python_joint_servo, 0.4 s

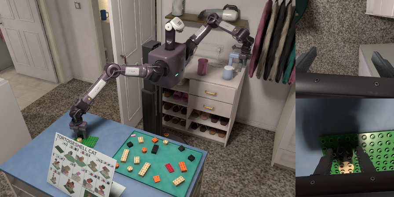R joints 61 131 -140 61 -25 46 108, -231 -703 866, 0 0 -100, 93 37 0, 46. L joints -30 147 32 89 -78 47 125, 491 322 1138, 0 0 -100, 0 100 0, 110. Torso joints 708. Base. Camera 882 -1459 2036, -48 67 -57, 82 57 -3
right.servo_j([1.061, 2.289, -2.442, 1.062, -0.433, 0.805, 1.890])
right.gripper.move(0.046)
left.servo_j([-0.520, 2.573, 0.559, 1.551, -1.354, 0.825, 2.188])
left.gripper.move(0.110)
torso.move(0.708)
base.move(0.000, 0.000, 0.000)

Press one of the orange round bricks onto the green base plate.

right.servo_j([1.007, 2.308, -2.396, 1.089, -0.443, 0.818, 1.889])
